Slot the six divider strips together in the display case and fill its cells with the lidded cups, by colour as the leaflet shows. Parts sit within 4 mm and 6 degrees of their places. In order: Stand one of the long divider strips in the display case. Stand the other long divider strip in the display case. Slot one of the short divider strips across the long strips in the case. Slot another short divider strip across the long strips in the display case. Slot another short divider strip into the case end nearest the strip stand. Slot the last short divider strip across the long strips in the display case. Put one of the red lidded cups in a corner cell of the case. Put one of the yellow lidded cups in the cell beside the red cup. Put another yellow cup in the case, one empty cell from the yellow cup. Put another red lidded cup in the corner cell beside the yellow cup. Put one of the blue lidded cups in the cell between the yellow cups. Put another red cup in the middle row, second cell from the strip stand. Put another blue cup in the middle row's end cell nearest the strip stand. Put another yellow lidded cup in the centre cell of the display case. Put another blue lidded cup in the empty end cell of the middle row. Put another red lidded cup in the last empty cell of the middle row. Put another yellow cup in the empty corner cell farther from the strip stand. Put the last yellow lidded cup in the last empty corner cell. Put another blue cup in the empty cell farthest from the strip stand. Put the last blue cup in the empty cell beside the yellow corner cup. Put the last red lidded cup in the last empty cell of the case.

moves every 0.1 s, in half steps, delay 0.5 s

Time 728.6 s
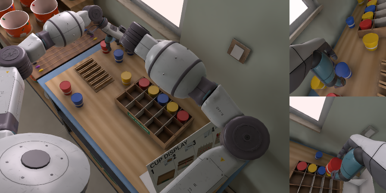C557 R518704422500600499588500548031t521521654i522591655m509555581e571658323 L470766503501600500400501504048t521489653i522396655m509446593e371705424

R493606502500530500500e469528541
R496596501500528500500t502506499e483544535
R498574501500520500500e489540526
R498556501500514500500
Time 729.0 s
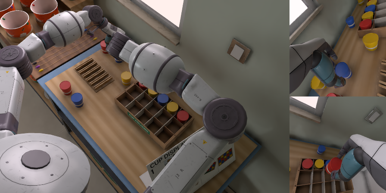C557 R510724426500600500596500526031t521521654i522591655m509555581e560658334 L470766503500600500400500504048t521489653i522396655m509446593e371705424

R498528499
hold
hold
hold
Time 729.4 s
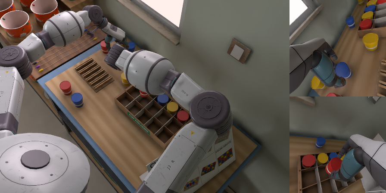C557 R508746426500600500600500505031t521521654i522591655m509555581e554664343 L470766503500600500400500504048t521489653i522396655m509446593e371705424

hold
R502522501 L502518499t500496500i499504500
R504546499t499506499 L502532499499502502500t500494500i499505500
R504566499e501534511 L502536499i500505500
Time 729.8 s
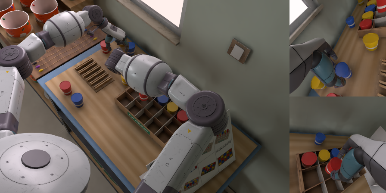C557 R508753426500600500600500499031t522521653i522591655m509555581e553668345 L470766503500600500400500504048t521489653i522396655m509446593e371705424

R504570501e496534514 L502524501t500496500i500505500
R500560500e495530513 L500512500t500496500i500505500
R498546499 Lt500496500i500505500
R498524499 Lt500496500i501505500
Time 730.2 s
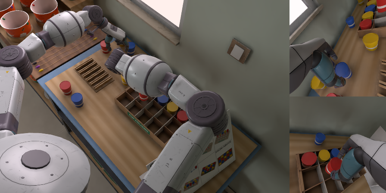C557 R508754426500600500600500499031t522521653i522591655m509555581e553669345 L470766503500600500400500504047t521488653i522396655m509446593e371705424

R500516500 Lt500496500i501505500
Lt500498500i500502500m500500499
R500504500 Lt500495499i500505499m500500496
Lt501495499
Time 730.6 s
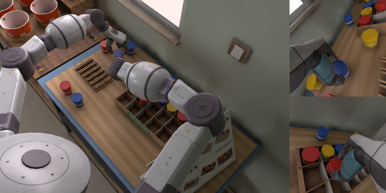C557 R508768426500600499600500499031t521521653i522591655m509555581e553676348 L470772502499600500400499505037t521482653i521403655m509446593e372708424

Lt501494499i501506499m500500496
Lm500500496
R500502500t500503500i500497500 L500488500m500500496e498488499
R500500500t500499500i500499500 L501464498m500500496e494476498
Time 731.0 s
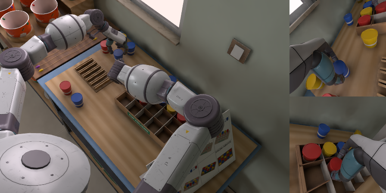C557 R508771426500600500600500499031t521521653i522590655m509555581e553678348 L470772502500600500400500505034t521480653i522406655m509446593e372708424

R500498500i500501500 L504434491500498500500e490464499
L510414478m500500496e484458498
Rt500499500i500501500 L517410457e472456495
Ri500501500 L523422434e463460492
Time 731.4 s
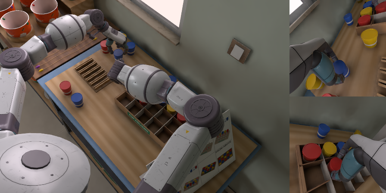C557 R508771426500600500600500499031t521521653i522590655m509555581e553678348 L470772502500600500400500505032t522479653i522407654m509446587e372708424

R500486500t500495500i500505500m500500501 L530446417498498499500e455468488
R500460500t501491500i500511500m500499506 L537468406e461476490
R503428497500494500500t501491500i500511500m500500507 L539486398e467482491
R511402490500484500500t500496500m500500507 L540496395
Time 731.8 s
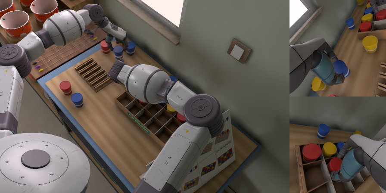C557 R508771426500600500600500499033t521520653i522592655m509555581e553678348 L471763501499600500400499504032t522479653i522408654m509446584e370702424

R530394479500478500500m500500505e540434442 L540498395498498499500
R553404462500474500500m500500504e557440424 L540500395
R574430447500474500500t500501500e574454406 L540502395
R589456436500474500500e583472393 L542504395
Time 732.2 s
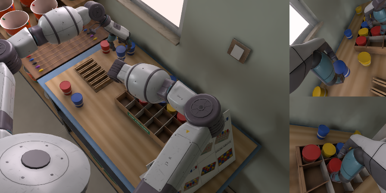C557 R508768426500600500600500499041t521515653i522598655m509554583e554676348 L477749485499600500400499503031t522479653i522408654m509446581e362695422

R595480429499474502500m500500501e585488386 L540506401
R599494429499474502500e585500377 L536510410498498499500
R599498429500474500500e580508374 L527516428
R597502428500474500500e573516370 L519524451
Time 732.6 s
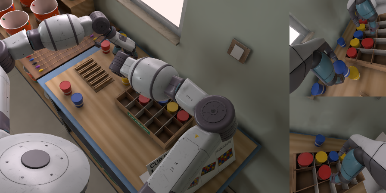C557 R513748422500600500599500513049t521510653i522605655m509554591e561664337 L484748464499600500400499502031t522479653i522408654m509446581e357692420

R597500428500474500500e566520364 L508522475
R599502429500474500500e559526358 L503516490
R594504431500474500500e553538361
R586508438500476500500e548566372
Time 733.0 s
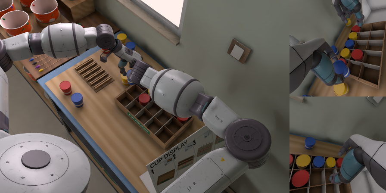C557 R532742409500600500595500531048t521511653i522605655m509554593e578660315 L492749444499600500400499502031t522479653i522408654m509446581e357690420

R569514450500482500500
R553520464500486500500
R528518480500490500500
hold
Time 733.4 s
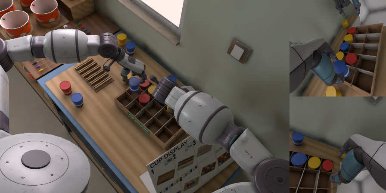C557 R552743394500600500588500548048t521511653i522605655m509554593e591664287 L495753437500600500400500501031t522479653i522408654m509446581e358690420

hold
R499500502
R502500501
L500504500
